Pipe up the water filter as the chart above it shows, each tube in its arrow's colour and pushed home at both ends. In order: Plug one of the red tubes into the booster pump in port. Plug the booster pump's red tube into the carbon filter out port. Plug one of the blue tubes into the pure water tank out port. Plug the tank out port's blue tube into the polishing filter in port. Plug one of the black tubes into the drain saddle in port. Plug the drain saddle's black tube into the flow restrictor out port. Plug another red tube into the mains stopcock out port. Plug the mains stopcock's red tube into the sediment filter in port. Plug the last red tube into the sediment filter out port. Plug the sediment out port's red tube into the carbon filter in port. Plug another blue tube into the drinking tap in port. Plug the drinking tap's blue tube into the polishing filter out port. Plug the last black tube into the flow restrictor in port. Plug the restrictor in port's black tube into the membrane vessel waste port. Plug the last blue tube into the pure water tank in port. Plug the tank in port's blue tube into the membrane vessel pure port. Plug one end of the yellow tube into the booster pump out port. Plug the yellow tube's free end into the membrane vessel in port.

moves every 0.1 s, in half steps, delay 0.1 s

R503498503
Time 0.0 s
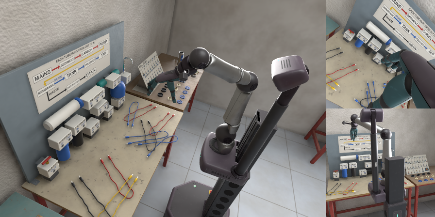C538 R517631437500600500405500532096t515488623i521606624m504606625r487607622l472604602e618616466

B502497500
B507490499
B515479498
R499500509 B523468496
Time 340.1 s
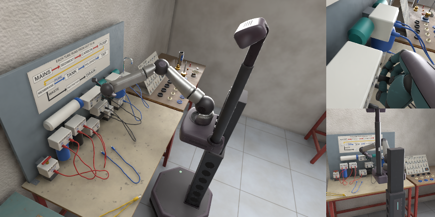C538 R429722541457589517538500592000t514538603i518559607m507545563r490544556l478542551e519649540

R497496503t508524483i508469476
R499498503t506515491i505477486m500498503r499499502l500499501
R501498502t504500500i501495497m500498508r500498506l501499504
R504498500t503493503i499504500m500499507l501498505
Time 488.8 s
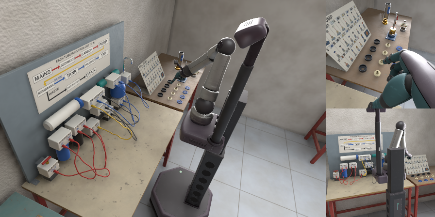C538 R551709611454587518536500593072t515488623i515606623m506544574r490540566l478539560e601600527

hold
hold
hold
hold
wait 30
done
